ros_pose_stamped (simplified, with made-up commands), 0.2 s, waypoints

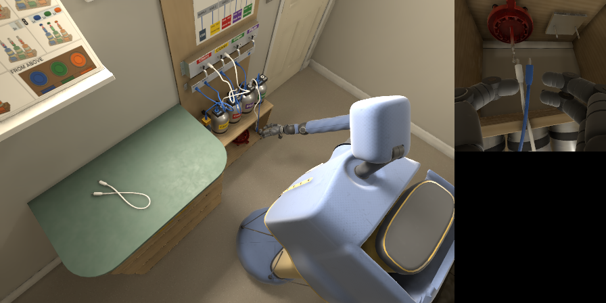R 659 -490 444, 73 24 -63, -17 97 17, 30, tips 0 -27 159, 15 25 160, -15 25 160. Base. Camera 140 466 1950, 32 -35 -88, -67 -74 5
pose: {position: {x: 0.6593, y: -0.4899, z: 0.4445}, orientation: {x: -0.044, y: 0.903, z: 0.114, w: 0.412}}
gripper: {position: 0.0302}
thumb: {thumb_x: 0.0000, thumb_y: -0.0273, thumb_z: 0.1587}
index: {index_x: 0.0152, index_y: 0.0254, index_z: 0.1602}
middle: {middle_x: -0.0152, middle_y: 0.0255, middle_z: 0.1601}
base: {forward: 0.0000, left: 0.0000, turn_left: 0.000}

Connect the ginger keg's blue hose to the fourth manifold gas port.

pose: {position: {x: 0.6649, y: -0.4883, z: 0.4403}, orientation: {x: -0.044, y: 0.903, z: 0.114, w: 0.412}}
gripper: {position: 0.0274}
thumb: {thumb_x: 0.0000, thumb_y: -0.0253, thumb_z: 0.1577}
index: {index_x: 0.0152, index_y: 0.0234, index_z: 0.1592}
middle: {middle_x: -0.0152, middle_y: 0.0235, middle_z: 0.1591}
base: {forward: 0.0000, left: -0.0006, turn_left: 0.000}
